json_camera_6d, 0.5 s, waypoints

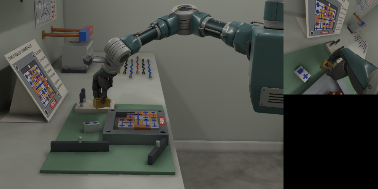R -152 15 1400, -3 96 29, -50 -26 83, 22, tips 15 28 124, 24 65 125, 6 65 125, -10 43 56, -22 42 51. Base. Camera 1382, 2 -96 -29
{"arm": {"position": [-0.152, 0.015, 1.400], "rotation": [-0.865, 0.122, -0.486, -0.501, -0.260, 0.826], "gripper": 0.022, "thumb": [0.015, 0.028, 0.124], "index": [0.024, 0.065, 0.125], "middle": [0.006, 0.065, 0.125], "ring": [-0.010, 0.043, 0.056], "little": [-0.022, 0.042, 0.051]}, "base": [0.000, 0.000, 0.000]}

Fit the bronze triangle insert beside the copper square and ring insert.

{"arm": {"position": [-0.108, 0.021, 1.378], "rotation": [-0.373, 0.255, -0.892, -0.927, -0.128, 0.351], "gripper": 0.007, "thumb": [0.017, 0.055, 0.114], "index": [0.022, 0.052, 0.121], "middle": [0.006, 0.052, 0.119], "ring": [-0.010, 0.043, 0.056], "little": [-0.021, 0.042, 0.052]}, "base": [0.000, -0.001, 0.001]}
